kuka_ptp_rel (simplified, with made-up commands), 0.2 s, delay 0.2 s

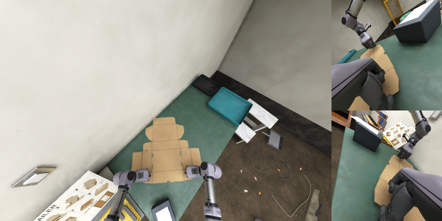R joints -16 1 91 40 -86 -109, 218 -168 5, -1 5 -100, -21 98 5, 13, tips 16 14 110, 22 42 63, 5 43 74, -11 40 66, -27 38 59. L joints -32 -1 101 43 -66 -96, 151 144 4, 2 -6 -100, -20 98 -6, 13, tips 15 -15 110, 22 -41 63, 5 -43 74, -11 -40 66, -27 -38 59. Torso joints 658. Base. Head 8 62. Camera 224 9 952, 47 7 -88, 14 -99 0

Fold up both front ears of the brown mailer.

R: PTP_REL {A1 0.02, A2 0.34, A3 0.07, A4 0.23, A5 -0.03, A6 0.07}
R: GRIP(10.2)
L: PTP_REL {A1 0.13, A2 -0.38, A3 -0.12, A4 -0.24, A5 -0.07, A6 -0.09}
L: GRIP(9.8)
SET_base({forward 0.5, left -6.2, turn_left 0.51})
